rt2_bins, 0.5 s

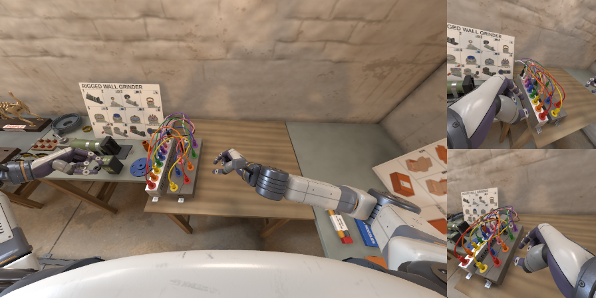R 412 27 192, 7 73 -67, 100 -4 6, 10, tips 15 30 125, 15 65 126, 6 44 74, -10 40 66, -21 39 60. L 394 434 220, -1 -78 -62, -100 4 -4, 10, tips 15 -29 124, 15 -64 125, 6 -43 74, -10 -40 66, -21 -39 59. Base. Head 0 52. Camera 126 0 655, 62 0 -78, 0 -100 0

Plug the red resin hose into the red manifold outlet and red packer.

0 128 125 130 128 128 128 231 128 128 128 128 128 128 128 128 128 128 128 128 128 128 128 128 130 130 128 128 128 228 128 128 128 128 128 128 128 128 128 128 128 128 128 128 128 128 128 128 128 128
